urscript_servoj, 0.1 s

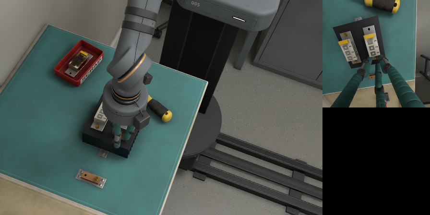R joints 63 -72 53 76 -16 60 -38, 576 -77 920, -1 0 -100, -50 87 0, 28. Torso joints 812. Base. Camera 1113 78 1915, -55 -7 -83, -33 93 14
servoj([1.1063, -1.2497, 0.9223, 1.3316, -0.2841, 1.0489, -0.6622])
rq_move(199)
set_torso([0.812])
set_base([0.000, 0.000, 0.0000])

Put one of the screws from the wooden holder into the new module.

servoj([1.1008, -1.2443, 0.9084, 1.3335, -0.2883, 1.0640, -0.6665])
rq_move(200)
